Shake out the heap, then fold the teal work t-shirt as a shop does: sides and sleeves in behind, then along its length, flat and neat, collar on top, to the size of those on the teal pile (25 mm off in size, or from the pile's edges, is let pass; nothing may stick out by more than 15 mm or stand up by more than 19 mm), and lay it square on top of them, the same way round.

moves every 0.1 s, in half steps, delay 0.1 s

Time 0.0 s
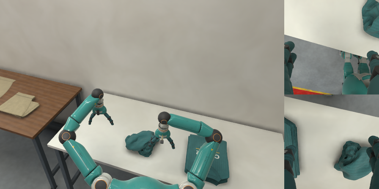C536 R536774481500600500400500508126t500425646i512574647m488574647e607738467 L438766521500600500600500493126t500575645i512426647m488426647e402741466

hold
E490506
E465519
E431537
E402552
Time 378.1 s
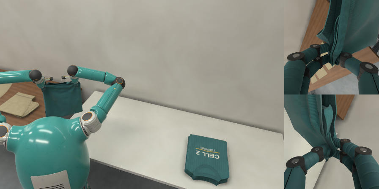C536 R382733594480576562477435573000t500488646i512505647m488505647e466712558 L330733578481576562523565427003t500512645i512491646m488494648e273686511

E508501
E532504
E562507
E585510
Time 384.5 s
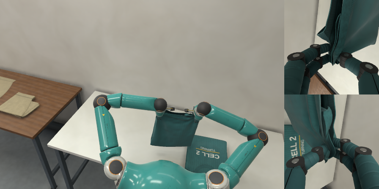C536 R590733507506576564508435576000t500488646i512505647m488505647e652712441 L535733512507576564493565424003t500512645i512491646m488494647e457686473

B483467488
B483468488
B483469488
B484470489
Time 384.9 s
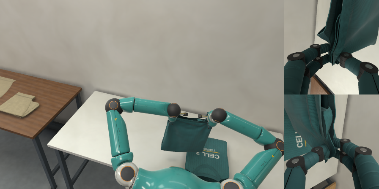C536 R607733495508576564510435576000t500488646i512505647m488505647e667712427 L553733502509576564490565424003t500512645i512491646m488494647e473686466

B485471490
B486473490
B486474490
B487475491
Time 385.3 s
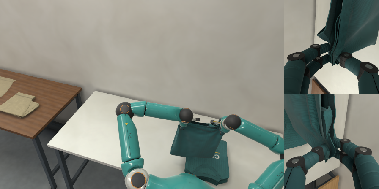C536 R621733484510576564513435575000t500488646i512505647m488505647e679712414 L568733493511576564487565425003t500512645i512491646m488494647e486686459

B488477492
B489478492
B489480492
B490481493
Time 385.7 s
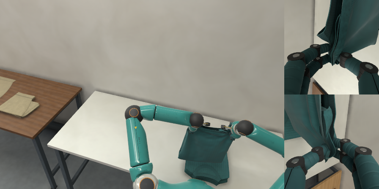C536 R633733474512576564515435575000t500488646i512505647m488505647e689712403 L580733485513576563485565425003t500512645i512491646m488494647e497686453

B491483494
B492485495
B493486495
B494488495
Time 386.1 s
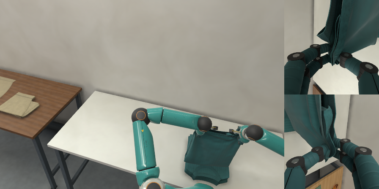C536 R641733467513576563516435574000t500488646i512505647m488505647e696712395 L588733479514576563484565425003t500512645i512491646m488494647e505686448

B494490496
B495491497
B496493497
B497495498
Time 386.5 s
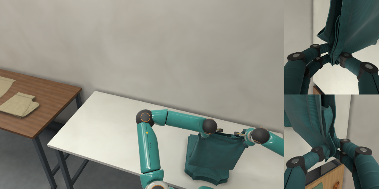C536 R646733463514576563517435574000t500488646i512505647m488505647e700712390 L593733475515576563483565426003t500512645i512491646m488494647e510686446

B498496499
hold
hold
hold
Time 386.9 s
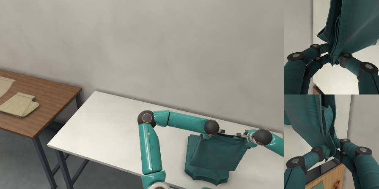C536 R648733461514576563518435574000t500488646i512505647m488505647e702712388 L595733473515576563483565426003t500512645i512491646m488494647e512686444

hold
hold
hold
hold
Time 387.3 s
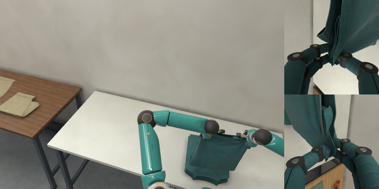C536 R648733461514576563517435574000t500488646i512505647m488505647e702712388 L595733473515576563483565426003t500512645i512491646m488494647e512686445

hold
hold
hold
hold
hold
L500500500
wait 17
R500500508 L500500508
R501500518502500499500 L502500520
R503500530502502499500 L503500532502502499500
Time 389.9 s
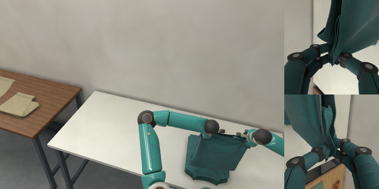C536 R648733462514576563517435574000t500488646i512505647m488505647e701712388 L595733475515576563483565426003t500512645i512491646m488494647e512686445

R503500539502502499500 L504500541504502499500
R504500541504502499500 L503500545504502499500
R504500541 L505500544
R504500543504502499500 L505500544504502499500
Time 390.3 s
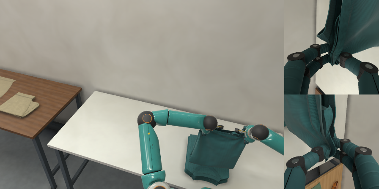C536 R649733470516575564518434573000t500488646i512505647m488505647e699713392 L596733484516575564482566427003t500512645i512491646m488494647e512688446

R504498543 L505500544
R504500541504502499500 L504500543504502499500
R506498540 L507498544
R506500540504500499500 L507500544504502501500
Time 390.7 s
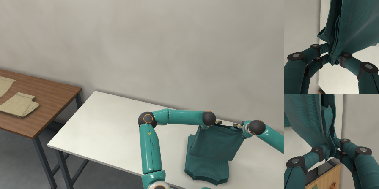C536 R650733480517573566519432571000t500488646i512505647m488505647e696714396 L597733493518573566482568429003t500512645i512491646m488494647e512691448

R508500539506502500500 L507500544
R506500540 L506500542504502499500
R506500542504502499500 L506500542
R506500542 L507500544504500499500
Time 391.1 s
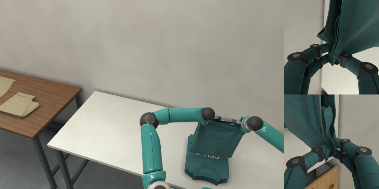C536 R652733489518572567519430569000t500488646i512505647m488505647e694715400 L599733503519572567481570431003t500512645i512491646m488494647e514694450

R508500539504502499500 L509500543504502499500
R510500539e487496512 L511500543504502499500
R510500539504502499500 L509500543504502499500e516504504
R508500541504502499500 L509500543504502499500
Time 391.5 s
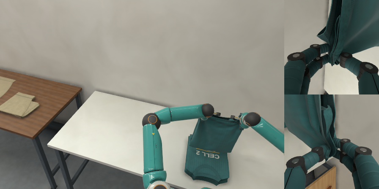C536 R654734497520570568520429568000t500488646i512505647m488505647e690716403 L601734512520570568481571432003t500512645i512491646m488494648e517696451

R508498541506500498500 L511498543506502498500
R511502543506500498500 L511504545
R511502545504502499500 L512502548504502499500
R512502547504502499500 L512500548506502498500
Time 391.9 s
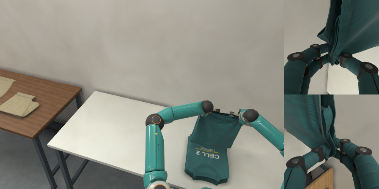C536 R656734507521568571519426565000t500488646i512505647m488505647e686716406 L603734522521568570481573434003t500512645i512491646m488494648e522698452

R511502545506502498500 L510502547506502498500
R511504543 L510504547506502498500
R511502543506502500500 L512502547
R511504543 L511504545504500499500
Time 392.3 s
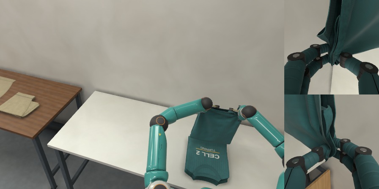C536 R658734517522566572519425563000t500488646i512505647m488505647e681718411 L606734533522566572481576437003t500512645i512491646m488494648e527702454

R510506541506500498500 L512506540506502498500
R509506537506502498500 L512506538506502498500
R510506533504502499500 L510506534506502498500
R509510529504500499500 L509512531
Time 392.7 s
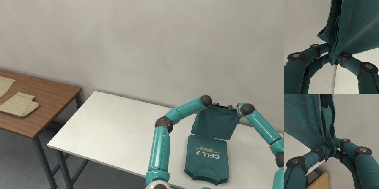C536 R660736525524563574520422560000t500488646i512505647m488505647e676719415 L609735542524563574481578440002t500512645i512491646m488494648e534705455

R509516524506500498500 L508518527504500499500
R508530520 L508528520504500499500
R507542515504502499500 L504540513504500499500
R501546504e510518497 L499544504
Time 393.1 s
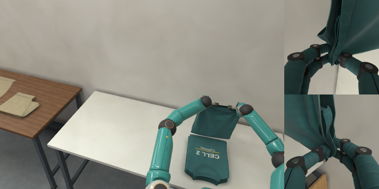C536 R662741530524561576519421558000t500488646i512505647m488505647e672722417 L610741547524561575481579442002t500512645i512491646m488494648e538710455

R495542491 L498542492502500499500
R494536481 L494540481
R493538477 L491540478
R493538477 L491536478
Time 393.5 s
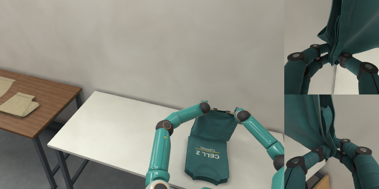C536 R661750528525560576519420557000t500488646i512505647m488505647e676726415 L610750545525560576481580443002t500512645i512491646m488494648e535713457

R494536479 L492536480
R493536477 L493534477
R491534476 L493532475
R492532473 L492532473
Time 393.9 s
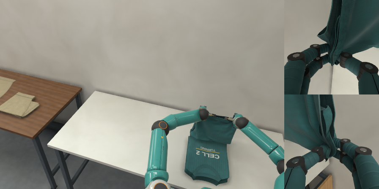C536 R660758523525560576519420557000t500488646i512505647m488505647e680730413 L608757540525560576481580443002t500512645i512491646m488494648e530714458

R491532471 L489534472
R491532471 L489534472
R489532470 L489532470
R488530468 L488528468
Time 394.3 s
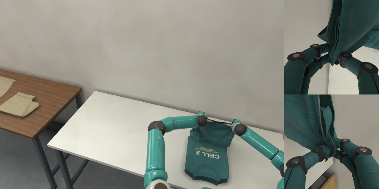C536 R658765517525560576519420557000t500488646i512505647m488505647e685734410 L606765534525560576481580443002t500512645i512491646m488494648e525716458

R490530466e517508487 L488528466
R490528466 L488528466
R487528464 L487528464
R487528462 L487526464
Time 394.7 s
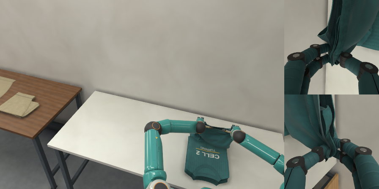C536 R655771510524560576519420557000t500488646i512505647m488505647e688737407 L603771526525560576481580443002t500512645i512491646m488494648e521717459

R487522464 L487524464
R491518469 L488520468
R493514477 L491514478
R496508487 L497506489
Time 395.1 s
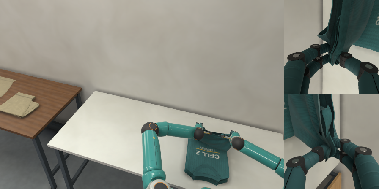C536 R652776502524560576519420557000t500488646i512505647m488505647e691740404 L601776519525560576481580443002t500512645i512491646m488494648e517719459

R499502496
hold
hold
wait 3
R502492506 L502492506
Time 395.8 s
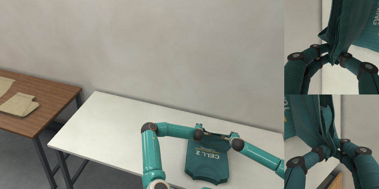C536 R652776501524560576519420557000t500488646i512505647m488505647e692741404 L600776518525561576481580442002t500512645i512491646m488494648e516719459

R503484511 L503484511502500499500
R505476517 L505476517
R508472520501502498500 L509472522502502499500
R509466522 L510466526
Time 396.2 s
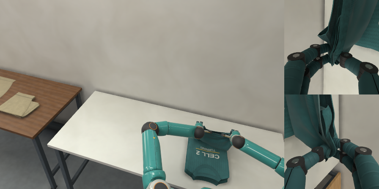C536 R653772504525560576519420557000t500488646i512505647m488505647e691739405 L601773521525560576481580443002t500512645i512491646m488494648e517718458

R509466524502502499500 L507466525
R507466523e492478509 L507466525502502499500
R507466523502500499500e490478509 L507466525
R509466522e490482507 L507466525
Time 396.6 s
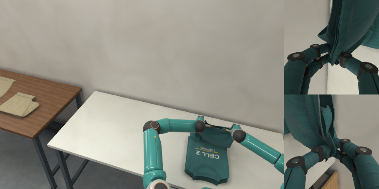C536 R655765509526559576519419556000t500488646i512505647m488505647e689735407 L603765527526559576481581444002t500512645i512491646m488494648e519715458

R507466523502502499500e488484508 L509464524502502499500
R508466520502502499500e488484510 L509466524
R506468521502502499500e490484509 L507468525502500499500
R506464521 L507464523504500499500
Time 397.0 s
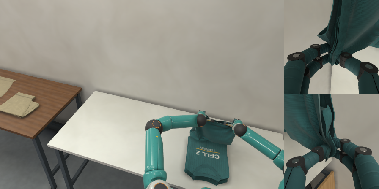C536 R657758514527558577519419555000t500488646i512505647m488505647e686732409 L605758532527558577481581445002t500512645i512491646m488494648e521713458

R506464521504502499500 L507464523504502499500
R508460519 L507460523
R508460519504502499500 L508460520502502499500
R506460519 L508458520504502499500
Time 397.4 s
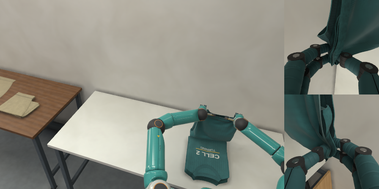C536 R658750519528556578519417553000t500488646i512505647m488505647e684728411 L607750538528557577481582447002t500512645i512491646m488494648e524711457

R503460518502502499500 L506460521504502499500
R506460519504502499500 L506462521504502499500
R508464519504502499500 L507464523
R506470521504502499500 L507470525502502499500
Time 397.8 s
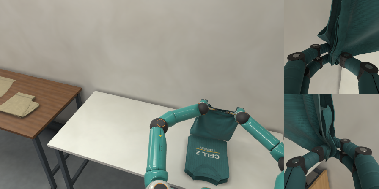C536 R660741523530554578520416551000t500489646i512505647m488505647e680724413 L609741542530555578481584449002t500512645i512491646m488493648e527709457

R507474523504502499500 L510474526504504499500
R507480525504502499500 L509480529506504498500
R508484527506504498500 L510484533508502498500
R509488529507504496500 L513490536507504496500
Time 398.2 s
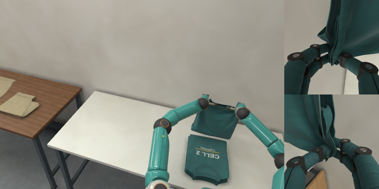C536 R661736528532552579520415548000t500489646i512505647m488505647e675722415 L611736548532552579480585452002t500512645i512491646m488493648e532709456

R509490531507504496500 L513490538507504496500
R510494526508504498500 L510494533506502498500
R506496519506502498500 L507498523504502499500
R505500509 L504498513504502499500
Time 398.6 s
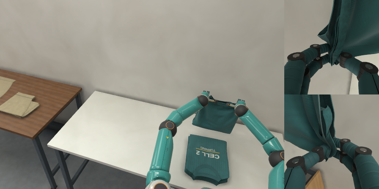C536 R663734534535548581519412543000t500489646i512505647m488505647e670722418 L613734556534548581481588456002t500512645i512491646m488493648e539713456

hold
R500500500
hold
hold
